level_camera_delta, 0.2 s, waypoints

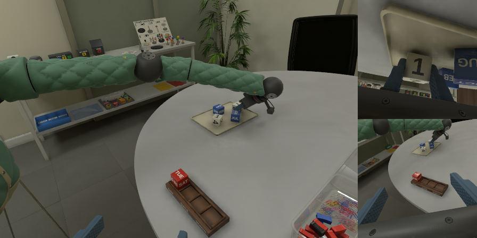R -74 268 160, 22 28 93, 97 -1 -23, 110. L 261 503 918, -43 71 57, -80 0 -60, 39. Base. Camera 535, -4 51 86, 100 7 0

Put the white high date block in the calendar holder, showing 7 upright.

R500500500500500500500 L497475497499499494461
